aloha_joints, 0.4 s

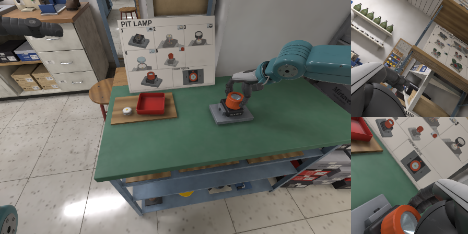R joints 128 72 -123 110 71 -47 38, 561 -353 84, 0 -1 -100, 99 16 0, 52, tips 15 13 124, 21 81 126, 3 80 125. L joints 56 17 -8 142 30 -75 90, 514 103 401, 43 -90 -7, -86 -40 -31, 96, tips 15 12 123, 21 -106 124, 4 -106 125. Torso joints 183. Base. Camera 200 -21 455, 65 -18 -73, -27 -96 0
[0.972, 0.291, -0.141, 2.477, 0.526, -1.314, 1.572, 1.00, 0.015, 0.012, 0.123, 0.021, -0.106, 0.124, 0.004, -0.106, 0.125, 2.238, 1.249, -2.143, 1.918, 1.244, -0.815, 0.655, 0.54, 0.015, 0.013, 0.124, 0.021, 0.081, 0.126, 0.003, 0.080, 0.125, 0.183, 0.000, 0.000, 0.000]

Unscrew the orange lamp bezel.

[0.981, 0.291, -0.141, 2.478, 0.526, -1.321, 1.575, 1.00, 0.015, 0.012, 0.123, 0.021, -0.106, 0.124, 0.004, -0.106, 0.125, 2.091, 1.230, -1.979, 1.649, 1.944, -0.826, -0.497, 0.39, 0.015, 0.035, 0.121, 0.021, 0.065, 0.124, 0.004, 0.072, 0.123, 0.182, 0.000, 0.000, 0.000]
